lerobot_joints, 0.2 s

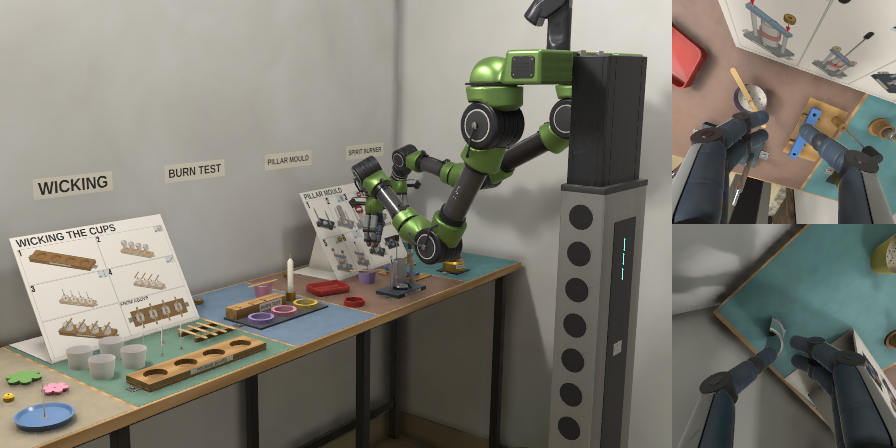R joints 4 54 48 -16 -68 -154, 803 -293 920, -4 2 -100, -88 48 5, 14, tips 0 -16 145, 12 15 146, -12 15 146. L joints -7 22 105 36 -103 134, 576 97 924, -1 0 -100, 35 -94 0, 33, tips 0 25 146, 12 -25 147, -12 -24 147. Torso joints 566. Base. Camera -991 1893 1426, 68 -71 -19, -72 -70 0
{"right_j1.pos": 3.6, "right_j2.pos": 53.9, "right_j3.pos": 47.6, "right_j4.pos": -16.2, "right_j5.pos": -67.6, "right_j6.pos": -153.6, "right_grip.pos": 11, "right_thumb_x.pos": 0.0, "right_thumb_y.pos": -16.2, "right_thumb_z.pos": 145.3, "right_index_x.pos": 11.5, "right_index_y.pos": 14.7, "right_index_z.pos": 146.4, "right_middle_x.pos": -11.5, "right_middle_y.pos": 14.6, "right_middle_z.pos": 146.3, "left_j1.pos": -6.9, "left_j2.pos": 21.8, "left_j3.pos": 105.1, "left_j4.pos": 35.9, "left_j5.pos": -102.8, "left_j6.pos": 133.6, "left_grip.pos": 26, "left_thumb_x.pos": 0.0, "left_thumb_y.pos": 25.4, "left_thumb_z.pos": 145.6, "left_index_x.pos": 11.5, "left_index_y.pos": -24.7, "left_index_z.pos": 146.9, "left_middle_x.pos": -11.5, "left_middle_y.pos": -24.3, "left_middle_z.pos": 146.6, "t1.pos": 565.9, "forward.pos": 0.0, "left.pos": 0.0, "turn_left.pos": 0.0}

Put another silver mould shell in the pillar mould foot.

{"right_j1.pos": 3.6, "right_j2.pos": 53.7, "right_j3.pos": 47.0, "right_j4.pos": -16.2, "right_j5.pos": -66.4, "right_j6.pos": -153.4, "right_grip.pos": 11, "right_thumb_x.pos": 0.0, "right_thumb_y.pos": -16.2, "right_thumb_z.pos": 144.9, "right_index_x.pos": 11.5, "right_index_y.pos": 14.3, "right_index_z.pos": 146.4, "right_middle_x.pos": -11.5, "right_middle_y.pos": 14.4, "right_middle_z.pos": 146.3, "left_j1.pos": -6.9, "left_j2.pos": 21.8, "left_j3.pos": 105.0, "left_j4.pos": 36.0, "left_j5.pos": -102.8, "left_j6.pos": 133.6, "left_grip.pos": 26, "left_thumb_x.pos": 0.0, "left_thumb_y.pos": 25.5, "left_thumb_z.pos": 145.3, "left_index_x.pos": 11.5, "left_index_y.pos": -25.0, "left_index_z.pos": 146.7, "left_middle_x.pos": -11.5, "left_middle_y.pos": -24.7, "left_middle_z.pos": 146.7, "t1.pos": 566.0, "forward.pos": 0.0, "left.pos": 0.0, "turn_left.pos": 0.0}
